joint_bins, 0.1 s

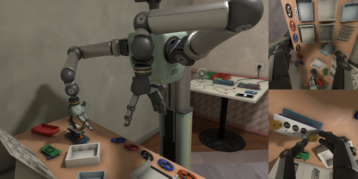R joints 86 45 -106 108 -73 -8 28, 470 -227 102, -1 0 -100, -56 83 0, 31, tips 0 -25 145, 23 23 146, 0 24 146, -23 103 129. L joints 142 60 -127 127 -84 24 -30, 414 323 349, 1 1 -100, 100 0 1, 126, tips 0 76 145, 23 -74 147, 0 -74 147, -23 -74 147. Torso joints 813. Base. Camera 812 806 645, -57 -77 -30, -79 61 -5

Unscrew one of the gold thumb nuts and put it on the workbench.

132 128 122 129 131 129 172 62 128 128 128 128 128 128 128 128 128 128 128 128 128 128 128 128 128 128 128 255 128 128 128 128 128 128 128 128 128 128 128 128 128 128 128 128
